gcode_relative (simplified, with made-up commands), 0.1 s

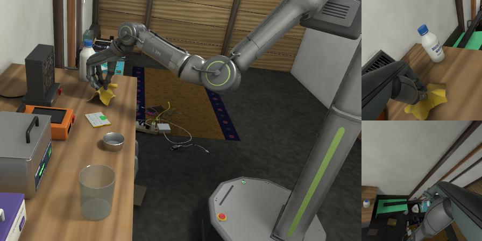R 674 -20 1756, 0 0 -100, 100 0 0, 114, tips 18 -13 147, 25 124 148, 5 125 149, -15 125 145, -33 123 122. L 698 453 856, -2 -1 -100, -98 -21 2, 0, tips 17 -46 150, 23 -61 150, 5 -58 149, -15 -57 144, -32 -60 130. Camera -11 1275 1365, 36 -79 -50, -85 -49 17

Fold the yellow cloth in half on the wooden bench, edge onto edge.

T1 G91 G1 X-0.4 Y-0.4 Z0.0
T2 G91 G1 X-12.9 Y-7.9 Z6.5 A-1.0 B2.0 C2.8 S0.3
